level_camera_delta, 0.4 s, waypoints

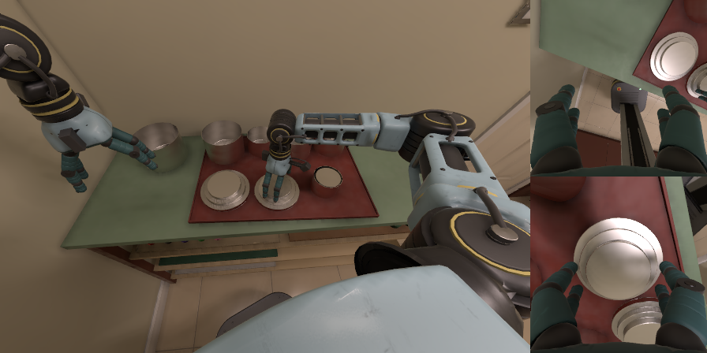R 42 498 373, 0 100 0, -40 0 -92, 108, tips 19 -62 131, 19 62 131, -19 62 131, -19 -61 131. L -310 294 254, 0 100 0, 89 0 45, 112, tips 19 66 131, 19 -66 131, -19 -66 131, -19 66 131. Base. Camera 564, 0 78 62, 100 0 0

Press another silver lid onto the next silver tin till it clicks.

R500516500500500500500i500500500m500500500r500500500 L500500500500500500500
